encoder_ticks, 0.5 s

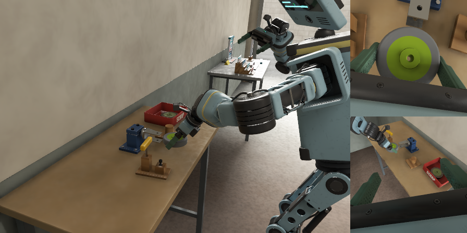R joints 85 39 -32 134 -97 72 4, 385 -55 416, 37 83 -41, 92 -27 28, 110. L joints 80 81 -83 121 -138 58 68, 466 427 77, 56 13 -82, 22 -98 0, 99. Torso joints 476. Base. Camera -107 1252 593, 53 -76 -38, -81 -58 3
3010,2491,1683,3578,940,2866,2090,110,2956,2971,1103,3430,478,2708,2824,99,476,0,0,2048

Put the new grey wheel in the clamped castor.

3009,2491,1683,3578,940,2865,2089,110,2950,2960,1101,3416,471,2703,2827,90,476,0,0,2048
